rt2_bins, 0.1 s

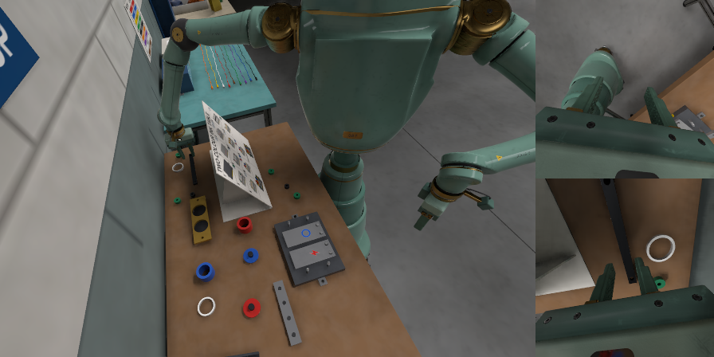R 126 -670 67, 0 1 -100, 51 -86 -1, 32. L 337 225 142, -1 0 -100, 84 -54 0, 66. Base. Camera 802 -66 806, -61 -23 -76, -24 97 -10

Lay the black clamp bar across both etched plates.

0 134 131 123 128 128 128 180 128 128 128 128 128 128 103 128 128 128
